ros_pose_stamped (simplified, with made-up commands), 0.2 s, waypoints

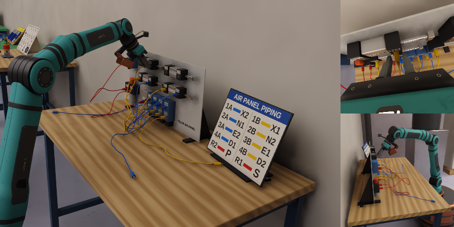R 732 520 294, 61 13 -79, 21 -98 0, 28. Base. Camera 193 -1059 617, 38 87 -32, 92 -38 5
pose: {position: {x: 0.7322, y: 0.5203, z: 0.2945}, orientation: {x: -0.939, y: -0.100, z: -0.326, w: 0.034}}
gripper: {position: 0.0282}
base: {forward: 0.0000, left: 0.0000, turn_left: 0.000}

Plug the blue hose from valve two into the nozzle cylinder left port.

pose: {position: {x: 0.7221, y: 0.5181, z: 0.3065}, orientation: {x: -0.940, y: -0.100, z: -0.326, w: 0.034}}
base: {forward: 0.0002, left: 0.0001, turn_left: 0.000}
